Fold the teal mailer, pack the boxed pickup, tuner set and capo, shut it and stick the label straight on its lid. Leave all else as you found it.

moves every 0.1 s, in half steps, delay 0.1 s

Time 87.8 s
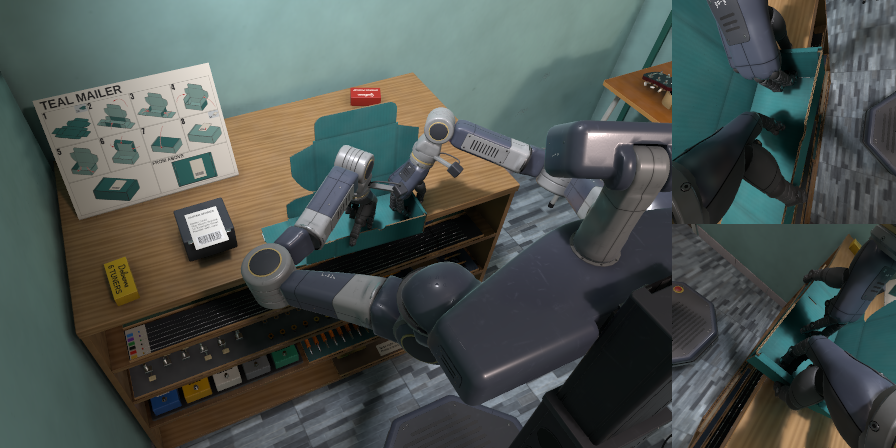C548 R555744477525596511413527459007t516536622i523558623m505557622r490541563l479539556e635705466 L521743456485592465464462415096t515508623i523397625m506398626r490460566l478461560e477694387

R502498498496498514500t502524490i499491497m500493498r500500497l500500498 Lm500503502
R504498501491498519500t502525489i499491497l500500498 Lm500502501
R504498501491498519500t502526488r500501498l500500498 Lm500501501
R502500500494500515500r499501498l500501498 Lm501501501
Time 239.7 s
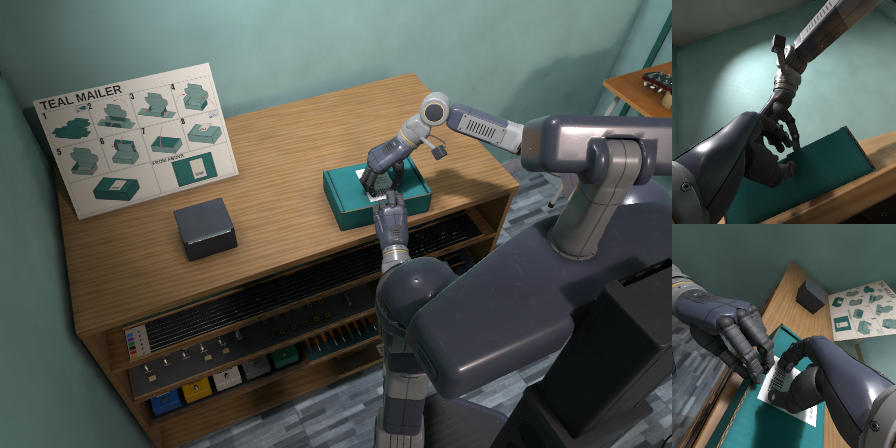C548 R536732481499600501404500472036t517521625i524573625m507572625r491540566l479539559e634695472 L542735471498533594510594467020t515471624i524436625m506436625r490460566l479461560e535753338

Rt499500500
Rm501505502 Lt500499500
R503508494t500495501i500505500m501509502 L499496496t500504500i500495500m500495500e492500501
R505486495t500486500i500514500m501518501 L492480485t500513500i500486500m500487500e487498490
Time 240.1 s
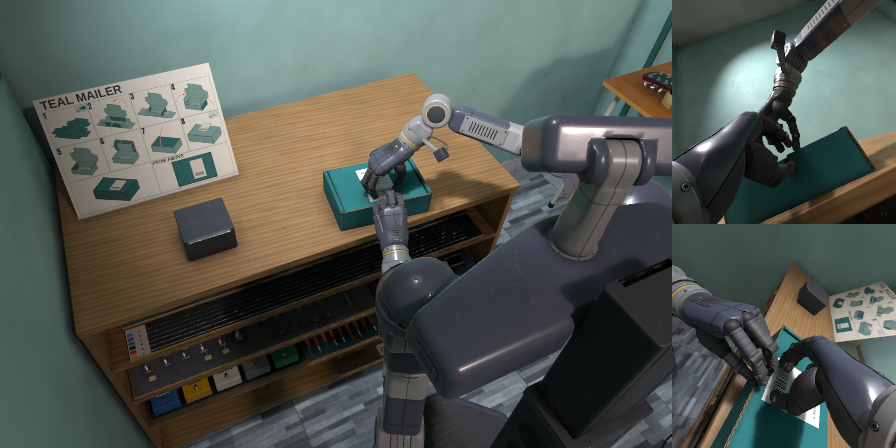C548 R536732480499600500404499472036t515521624i524573625m506572625r491540566l479539559e634695472 L542735471498533594510594467020t515471624i524436625m506436625r490460566l479461560e535753338

R511464495500502500500t500484500i500512500m501520501e508476503 L484464473t500514500i500486500m500486500e489494480
R527454496501512510500t500492500i500506500m500510499 L476456468
R550462493501520518500t500499500m499498499 L472454468498500500500
R562472493501524522500t500502500m499494499 L454456471488502502500
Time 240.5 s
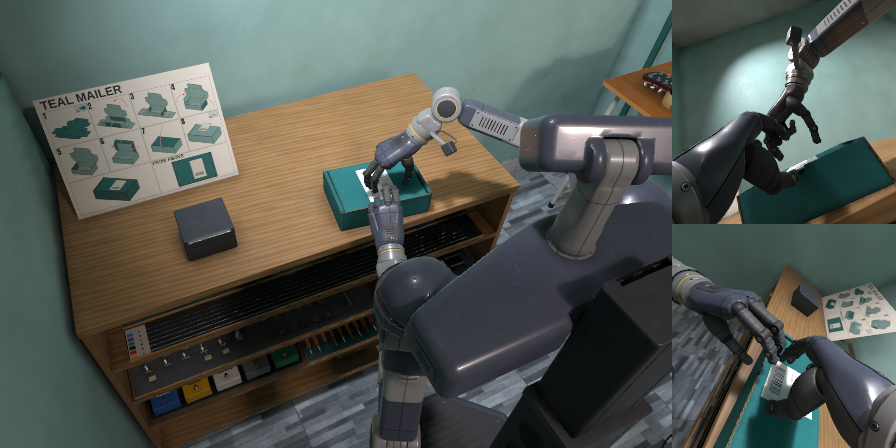C548 R541725479495600501403495478066t515507625i524585626m507590626r491540566l479539559e639692472 L538727466498534594510594467048t515485624i524421626m506421625r490460566l479461560e533752334

R561476495499524522500 L437456475477504505500
R559476496499524522500e584526464 L425454475471504508500
R561476495501524522500m500499500 L419456474469502508500
R562476493501524522500 L419460474469502506500
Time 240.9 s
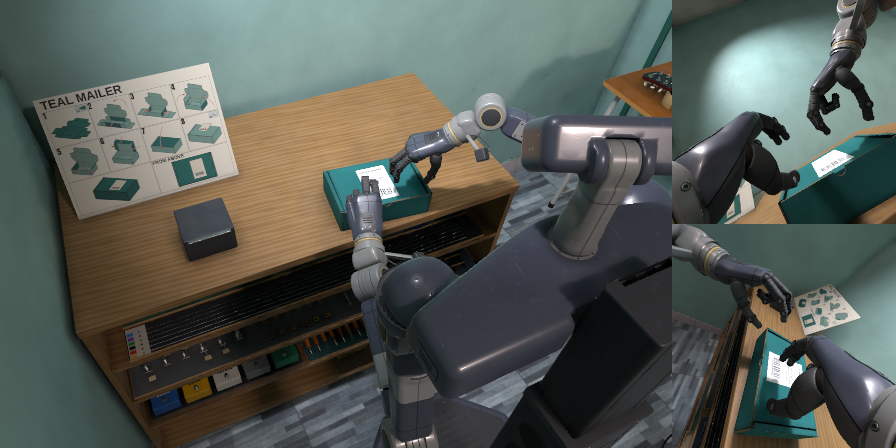C548 R554719479478597503403478496061t515509624i524585626m506585625r491540566l479539559e659699466 L523718460498550587505587450050t515486624i524421625m506421625r490460566l479461560e539752335

R562474493501526522500 L423462477471502506500
R562476493501526522500 L452476483479502503500
R562478493499524522500e561538428 L483492491
R562476493499524522500
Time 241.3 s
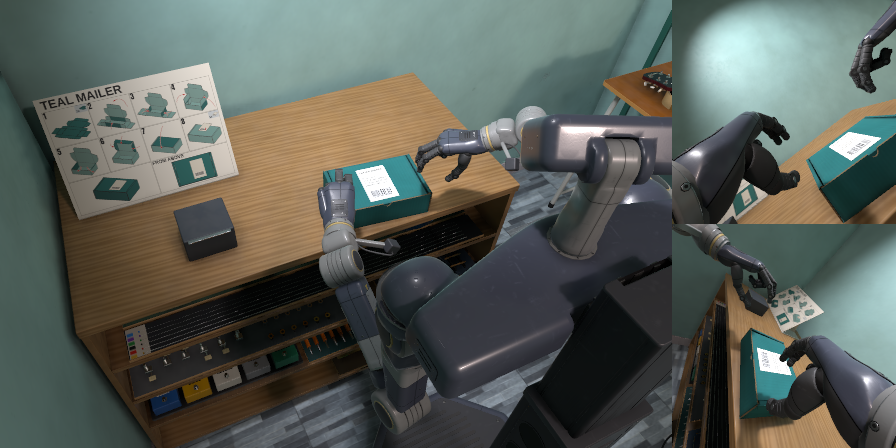C548 R565714478464593509408463513061t515509624i524585626m506585625r491540566l479539559e676708452 L510712456498564577502577436050t515486624i524421625m506421625r490460566l479461560e538755354

R558476492501524520500
R537484493500516514500
hold
hold
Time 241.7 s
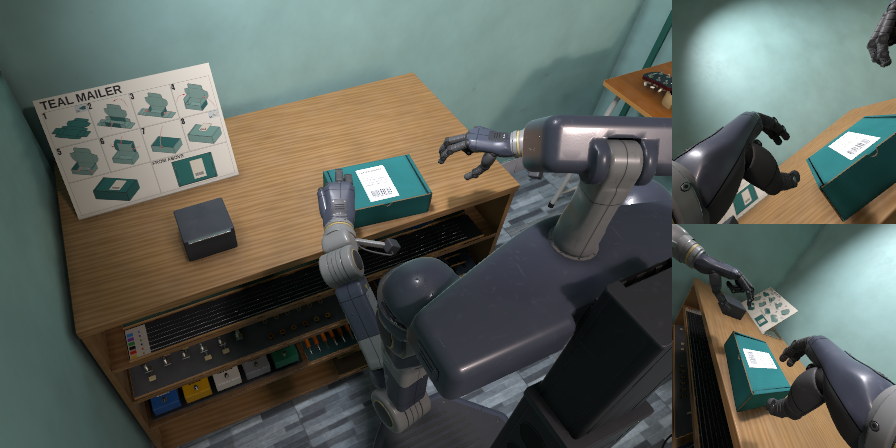C548 R577709477452586516418450527061t515509624i524585626m506585625r491540566l479539559e685716437 L510712455498564577502577436050t515486624i524421625m506421625r490460566l479461560e537755355

hold
hold
hold
L501498496
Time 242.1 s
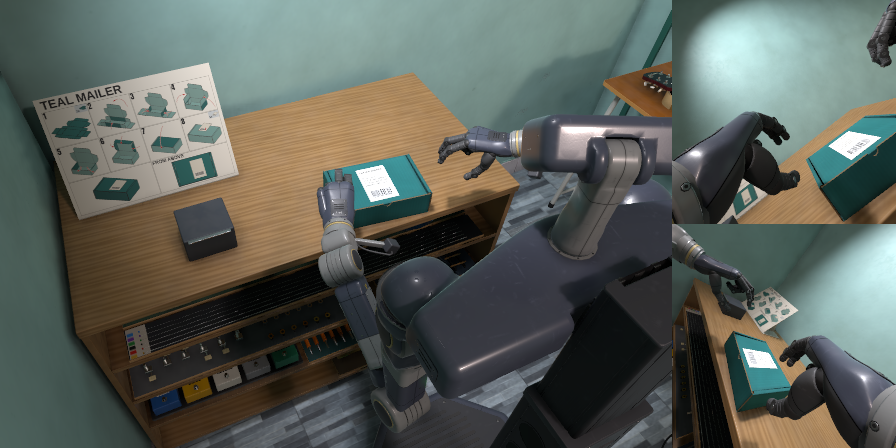C548 R577710477452586515418450528061t515509624i524585626m506585625r491540566l479539559e685716437 L510712456498564576502577436050t515486624i524421625m506421625r490460566l479461560e537755355

L499498496
hold
hold
hold
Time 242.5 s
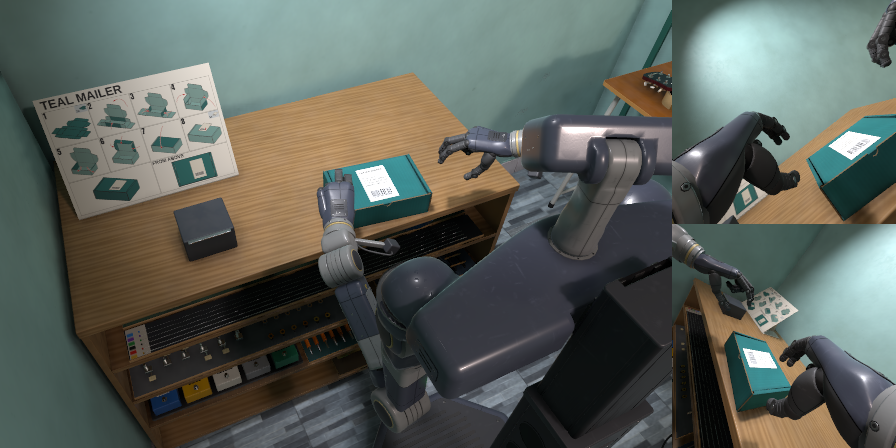C548 R577710477452587515418450527061t515509624i524585626m506585625r491540566l479539559e685716437 L510712456498564576502576436050t515486624i524421625m506421625r490460566l479461560e537755355

hold
hold
hold
hold
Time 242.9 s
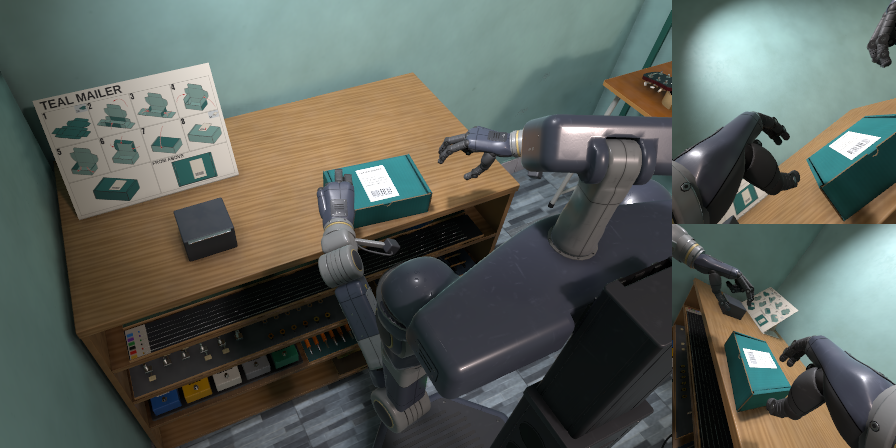C548 R577710477452587515418450527061t515509624i524585626m506585625r491540566l479539559e685716437 L510712455498564576502577436050t515486624i524421625m506421625r490460566l479461560e537755355

hold
hold
hold
hold
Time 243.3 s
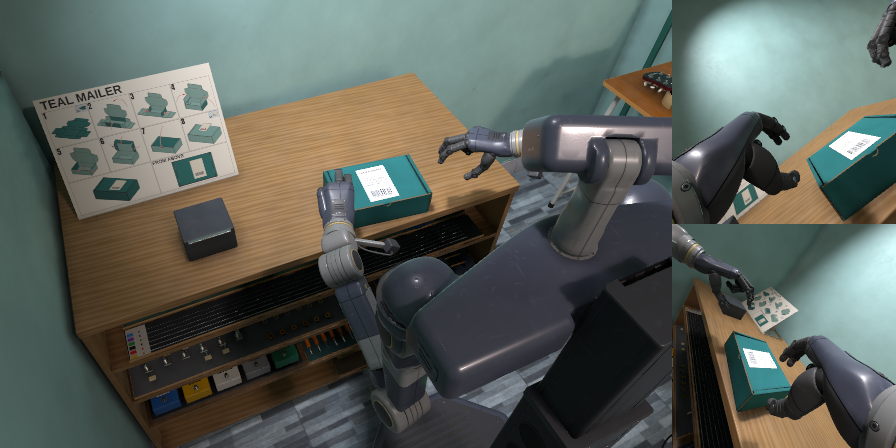C548 R577710477452587515418450527061t515509624i524585626m506585625r491540566l479539559e685716437 L510712456498564576502577436050t515486624i524421625m506421625r490460566l479461560e537755355

done
